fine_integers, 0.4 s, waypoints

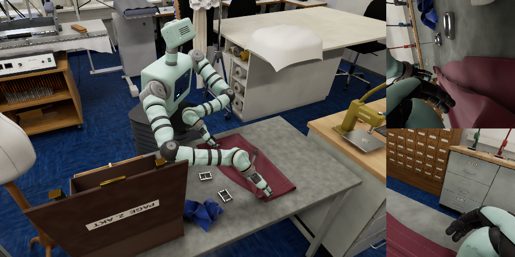R 666 -312 51, 33 37 -87, 75 -67 0, 51, tips 13 7 104, 18 71 105, 3 71 105. L 354 -117 65, 60 44 -67, -59 81 -1, 51, tips 13 -7 104, 18 -71 106, 4 -71 105. Base. Camera 684 -1086 935, -34 72 -61, 91 42 -2
66577,-31244,5071,-25967,-11593,-6916,5126,1257,715,10426,1802,7102,10549,347,7099,10501,35374,-11703,6538,-7267,22089,3149,5090,1298,-735,10433,1757,-7081,10555,363,-7089,10545,0,0,0

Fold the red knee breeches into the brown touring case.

66494,-31313,5065,-25953,-11618,-6891,5000,1263,765,10433,1768,7064,10474,329,7103,10455,35260,-11838,6463,-7265,22091,3149,4980,1297,-841,10434,1730,-7128,10578,372,-7117,10541,2,15,4
